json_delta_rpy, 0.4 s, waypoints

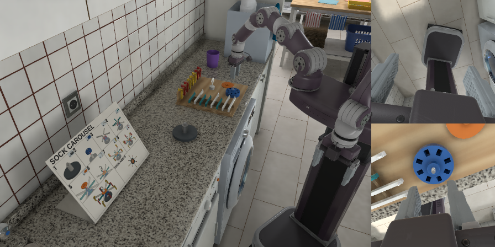R -40 -691 141, 1 1 -100, -96 -29 -2, 40. L 382 155 281, 0 0 -100, 0 -100 0, 94. Base. Camera 1162 421 971, -48 -64 -59, -80 60 0

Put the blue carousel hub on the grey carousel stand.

{"right": {"position": {"x": 0.6, "y": 1.5, "z": -96.1}, "rotation": {"roll": -0.5, "pitch": 1.0, "yaw": -0.2}}, "left": {"position": {"x": 0.5, "y": 0.1, "z": -0.2}}}
